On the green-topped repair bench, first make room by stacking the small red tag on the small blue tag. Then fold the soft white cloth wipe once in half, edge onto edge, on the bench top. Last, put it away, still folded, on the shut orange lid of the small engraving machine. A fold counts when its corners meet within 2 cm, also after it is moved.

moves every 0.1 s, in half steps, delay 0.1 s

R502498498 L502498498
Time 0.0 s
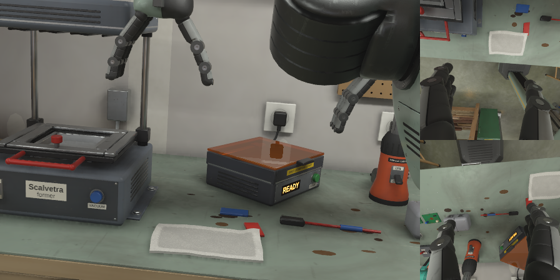C515 R575543459500600499401501511126t500425645i523574647m500574647r477574647e645452440 L479525450500600501599500489126t500576645i523426647m500426647r477426647e553445442

R502500498
hold
Re501496506 L502500496e501496506
Re499492508 Le501492510
Re499492508 Le499490512
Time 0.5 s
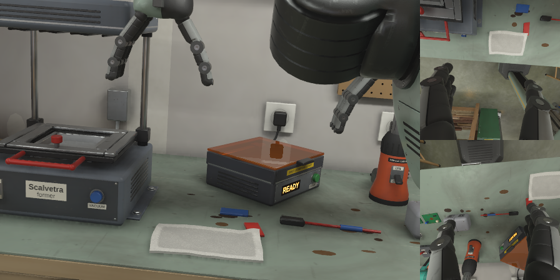C515 R575544459501600499401501511126t500425645i523574647m500574647r477574647e645452440 L479525450500600500599500489126t500576645i523426647m500426647r477426647e553445442

Re499492510 Le499490512
Re497488510 Le499488514
Re497486512 Le499486516
Re497486514 Le498484518
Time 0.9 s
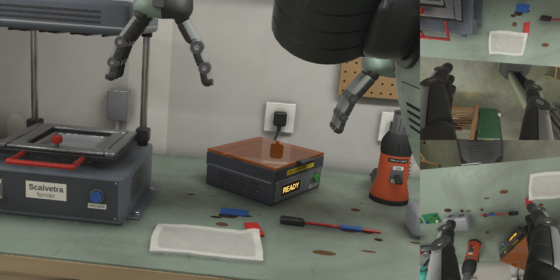C515 R575544459501600499401501511126t500425645i523574647m500574647r477574647e644449442 L479525450500600500599500489126t500576645i523426647m500426647r477426647e553442445

Re497484514 L504500496e498482518
Re495484512 Le496482518
Re495484512 Le496482518
Re495484512 Le496484518
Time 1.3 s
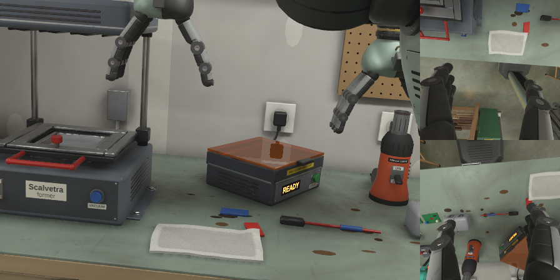C515 R575544459501600499401501511126t500425645i523574647m500574647r477574647e643445445 L479525450500600500599500489126t500576645i523426647m500426647r477426647e552438448

R502500498e495484512 Le494484519
Re495484512 Le493482517
Re495486511 Le493482517
Re495486511 Le493484517
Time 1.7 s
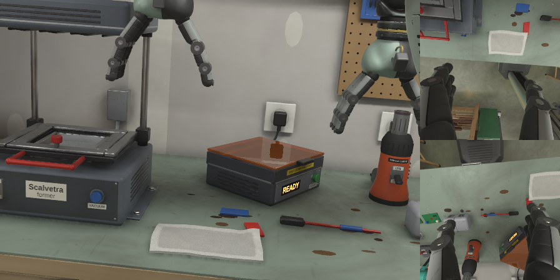C515 R575544459501600499401501511126t500425645i523574647m500574647r477574647e642441447 L479525450500600500599500489126t500576645i523426647m500426647r477426647e551433452

Re495486511 Le493484517
Re495484509 Le493486515
Re495488507 L504496496e495488512
Re497490506 Le497490510
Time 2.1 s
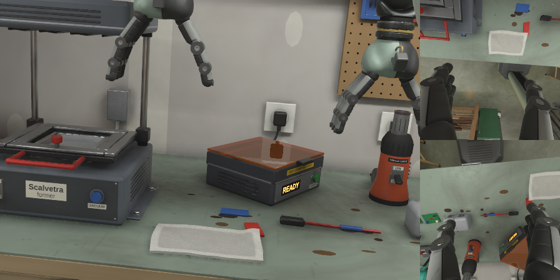C515 R575544459501600499401501511126t500425645i523574647m500574647r477574647e640438450 L479526450500600500599500489126t500576645i523426647m500426647r477426647e549430456

R502496496e497492506 Le495492509
Re496494504 Le497494508
hold
Re498496502 Le498498502
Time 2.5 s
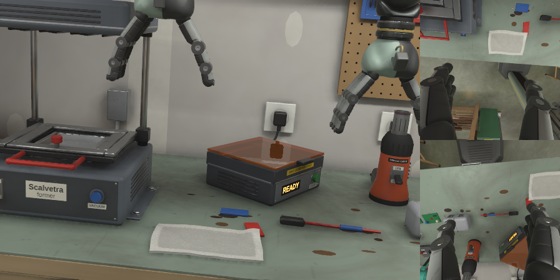C515 R575544459501600499401501511126t500425645i523574647m500574647r477574647e639436451 L479525450500600500599500489126t500576645i523426647m500426647r477426647e548427458

hold
hold
hold
hold
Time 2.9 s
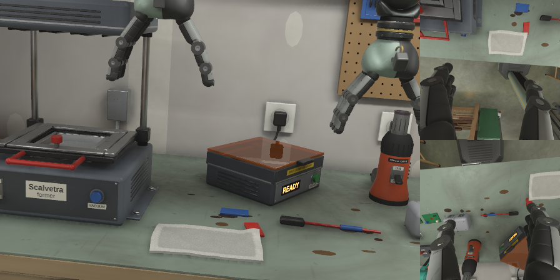C515 R575544459500600499401501511126t500425645i523574647m500574647r477574647e639435451 L479525450500600500599500489126t500576645i523426647m500426647r477426647e548427458

Li500499500r500499500
Li500494497r500494497
Li500484492r500484492
Li500480488r500480488
Li500482489r500482489
Li500487491r500487491
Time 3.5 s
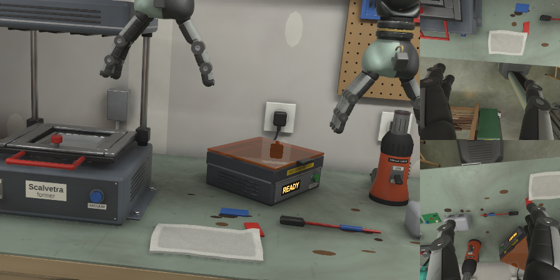C515 R575544459500600499401501511126t500425645i523574647m500574647r477574647e639435451 L479525450500600500599500489126t500576645i523412640m500426647r477412640e548427458

Li500492494r500492494
Li500495495r500495495
Li500497497r500497497
R506498497 L504500498t500497500m500503500
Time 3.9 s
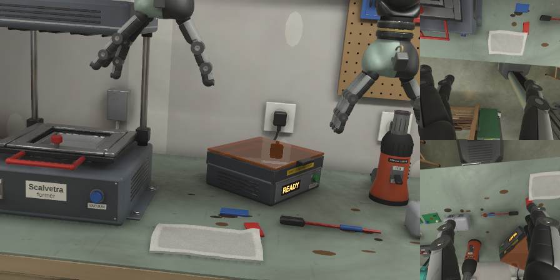C515 R575543459500600499401501511126t500425645i523574647m500574647r477574647e639435451 L479525450500600500599500489126t500576645i523400631m500426647r477400631e548427458

R516498497 L512510503500498500500t500494500m500506500e506492495
R526498494 L523524510t500491500m500509500e509492493
R537498491 L534536515498496500500t500490500m500510500e520508498
R545500492 L540544516498494500500t500490500m500510500
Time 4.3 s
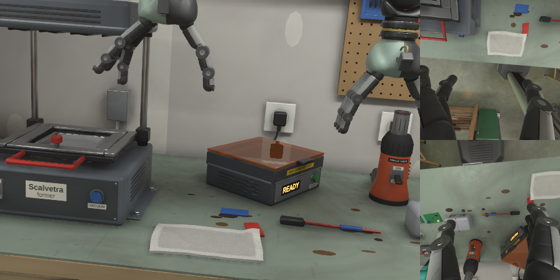C515 R577543458500600499401501511126t500425645i523574647m500574647r477574647e642435451 L481528451500600500600500490120t500570645i523398629m500432647r477398629e549426457

R553500491 L546552522498494502500t500492500m500510500
R555500491 L548556524498494502500t500493500m500511500
R557498491 L550560524498494500500t500494500m500511500e532534501
R557498489 L548560524498494500500t500494499m500511499e520516498
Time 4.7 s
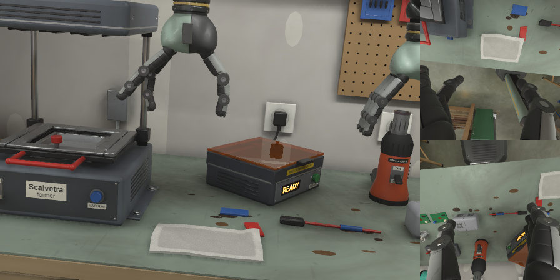C515 R588544457500600499401500511126t500425645i523574647m500574647r477574647e652434450 L490540457499600498600501495097t500560646i523398629m500445647r477398629e556433458

R555498489 L548558524498494502500t500493499m500511495e522520496
R553498489 L549558526500494502500t500492499m500511490
R547498492 L548558524498494500500t500492500m500511487e518528500
R540498494 L549558526498492500500t500491497m500510488e506514501
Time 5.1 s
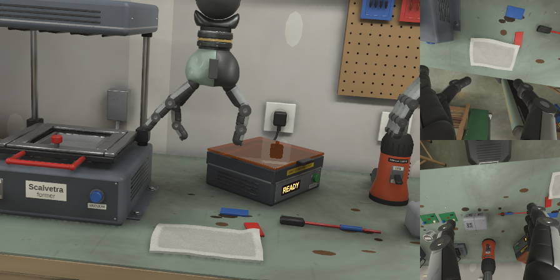C515 R599544456500600499401500511126t500425645i523574647m500574647r477574647e663433448 L499552462499600496600501499078t500553645i523398629m500458644r477398629e562439457

R530498495 L547558526498492502500t500491494m500504493e512516499
R520498496 L546558524500494502500t500491491m500503497e504518502
L548558524500494500500t500491488e500518504
R502498496 L546558524498494500500t500490489e503530506
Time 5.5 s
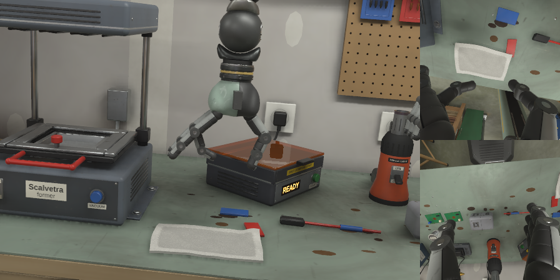C515 R607544455500600499401500511126t500425645i523574647m500574647r477574647e669432446 L510565468498600494600502504057t500543642i523398629m500469631r477398629e563442457

L542560522498494500500t500493497i500501501m500506498r500501501e507542505
L538564521t500505504i500499500m500501500r500499500e507546505
L535568515500498500500t500503501m500499500e503550506
L531566513500498500500t500498497e497552506
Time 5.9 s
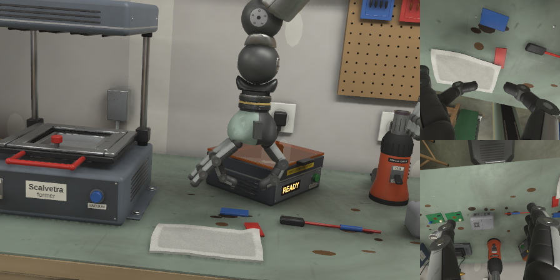C515 R608543455500600499401500511126t500425645i523574647m500574647r477574647e670432446 L521581475499600493600502509043t500533632i523398629m500473630r477398629e564451459

L525562510t500494497i500503502m500507498r500503502e500552504
Re500500500 L519552506t500501500i500501501m500499500r500501501e504548500
L512536503t500501499m500499500
L508524501t500499498i500499499m500496501r500499499
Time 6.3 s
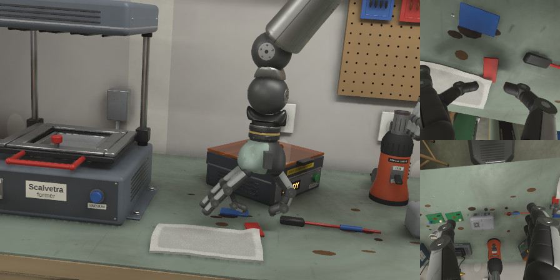C515 R607543455500600499401500511126t500425645i523574647m500574647r477574647e670432446 L526595478498600492599502510041t500532631i523399630m500474629r477399630e565461459

L504510500t500498498m500498501
hold
Li500499499r500499499
hold
hold
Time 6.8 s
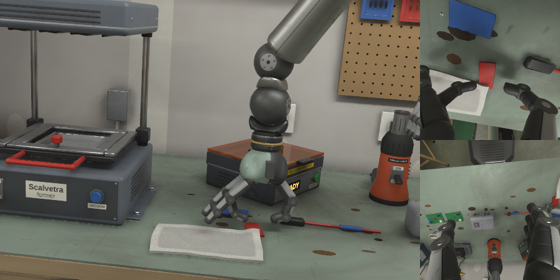C515 R608543455500600499401500511126t500425645i523574647m500574647r477574647e669432446 L527598478498600493600502510044t500532629i523398629m500470631r477398629e565464459

hold
L500498496
R500498496
L500498496
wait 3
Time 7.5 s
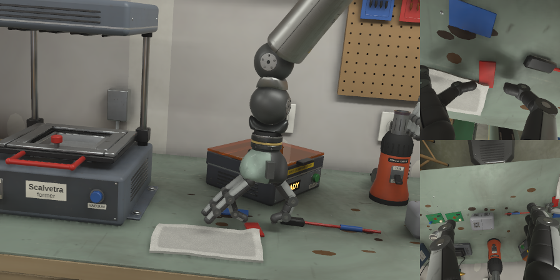C515 R607543455500600499401500511126t500425645i523574647m500574647r477574647e669432446 L527598478498600493600502510044t500532629i523398629m500470631r477398629e565464459

L498500498
L496504498
L494506501
L494508501
L496508500
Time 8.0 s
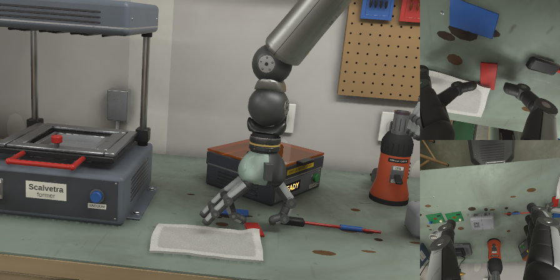C515 R608543455500600499401500511126t500425645i523574647m500574647r477574647e669432446 L526600478498600493600502510044t500532629i523398629m500470631r477398629e564465459

L496508500
L496506500500502500500
L496508498
L498508498
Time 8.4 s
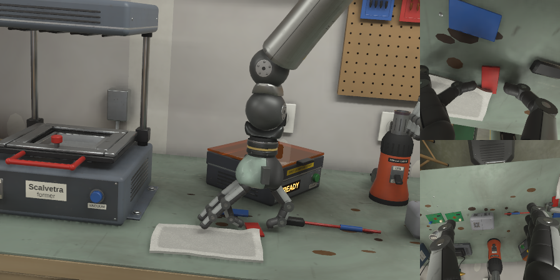C515 R607543455500600499401500511126t500425645i523574647m500574647r477574647e669432446 L526601479498600492600502509044t500532629i523398629m500470631r477398629e563467460

L500508498
L500508498
L500508498
L500498498
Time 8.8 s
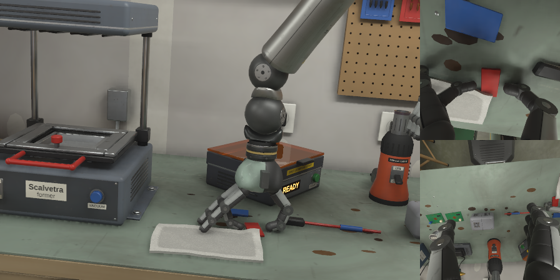C515 R608543454500600499401500511126t500425645i523574647m500574647r477574647e669432446 L526603479499600492600502509044t500532628i523398629m500470630r477398629e562469460

hold
hold
hold
hold
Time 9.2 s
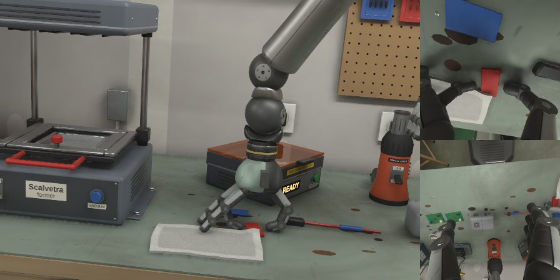C515 R607543455500600499401500511126t500425645i523574647m500574647r477574647e669432446 L526603479499600492600502509044t500532629i523398629m500470631r477398629e562469460

hold
Lt500496500m500503500
Lt500494500m500505500
Lm500505500
Lt500496500m500505500
Lt500497500m500505500
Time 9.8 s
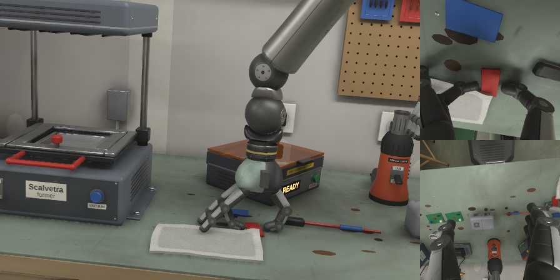C515 R607543455500600499401500511126t500425645i523574647m500574647r477574647e669432446 L526603479498600492600502509035t500527629i523398629m500475631r477398629e562469460

Lm500505500
Lt500497500m500505500
Lt500497500m500505500
Lt500496500m500505500
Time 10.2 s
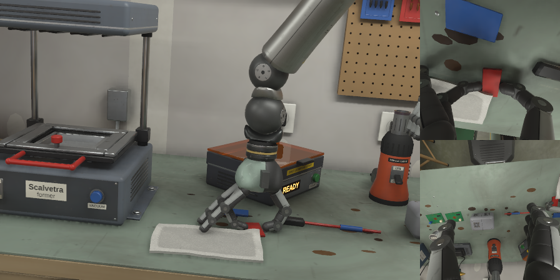C515 R607543455500600499401500511126t500425645i523574647m500574647r477574647e669432446 L526603479498600492600502509027t500524629i523398629m500480631r477398629e562469460

Lt500501499m500501499
Lt500499499i500503503m500504498r500504503
Lt500498498i500506505m500505497r500506505
L500500498t500496499m500506498r500506505
Li500506505r500506505
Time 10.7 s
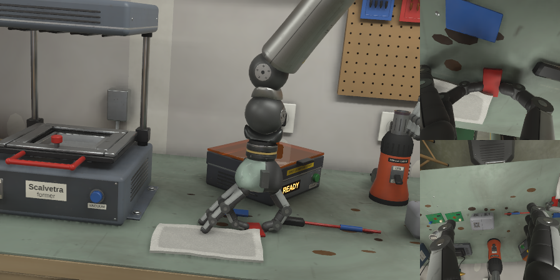C515 R607543455500600499401500511126t500425645i523574647m500574647r477574647e669432446 L525603479498600492600502509024t500524629i523401632m500482630r477401632e562469460

Li500506505r500506505
Li500506505r500506505
Lt500496499i500506505m500506498r500506505
hold
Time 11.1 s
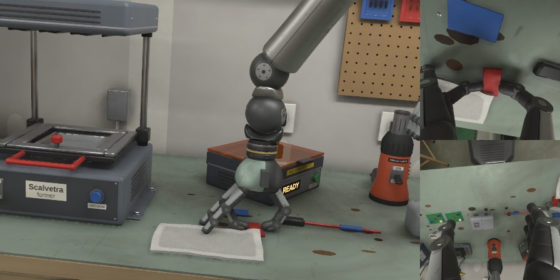C515 R608543454500600499401500511126t500425645i523574647m500574647r477574647e669432446 L525603479498600492600503509024t500524629i523403634m500482630r477404634e563469460

hold
L500498500
L502494504
L501490514502498496500
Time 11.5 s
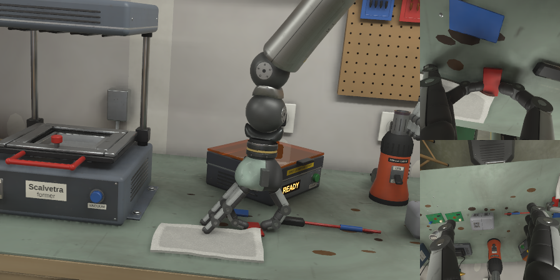C515 R608543454500600499401500511126t500425645i523574647m500574647r477574647e669432446 L525602479497600492600504509024t500523629i523406637m500482631r477406637e563468460

L500486522502494498500
L496482520500484500500
L493482517500474500500
L493482515500466500500
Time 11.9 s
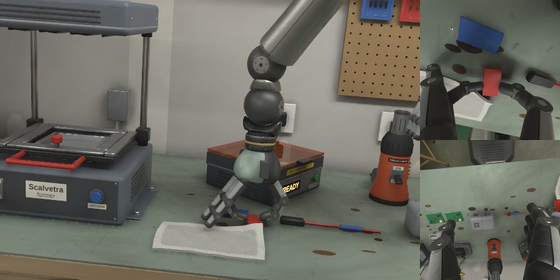C515 R608543455500600499401500511126t500425645i523574647m500574647r477574647e669432446 L525599483498600492598503518024t500523629i523409639m500482631r477409638e561466461

L493480513500460502500
L491478513498456504500
L491478513498452504500e487490507
L491482515498450504500e489498507
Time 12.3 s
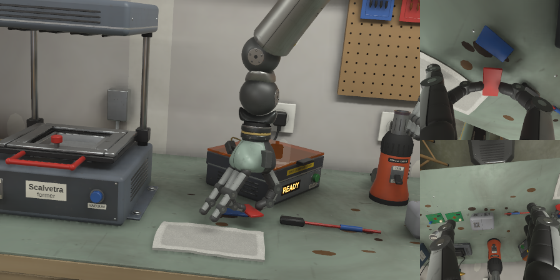C515 R607543455500600499401500511126t500425645i523574647m500574647r477574647e669432446 L523595487499600492588505548024t500523629i523409639m500482631r477409638e557462462

L493488513498450504500e490504505
L491492515500448504500e488506505
L491498517500450504500e488514505
L492504519498450504500e488524503
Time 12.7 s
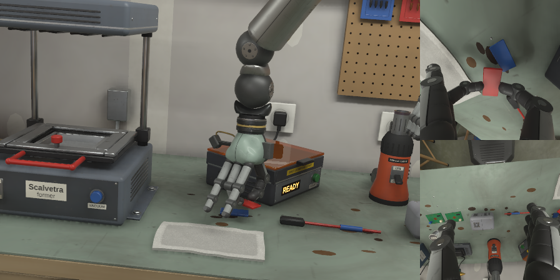C515 R607543455500600499401500511126t500425645i523574647m500574647r477574647e669432446 L521593490500600491563507578024t500523629i523409639m500482631r477409638e555461463

L491508517498452504500e490532503
L493508517500456504500e492528501
L495508514500460504500e488524503
L495506512500466504500e490524503
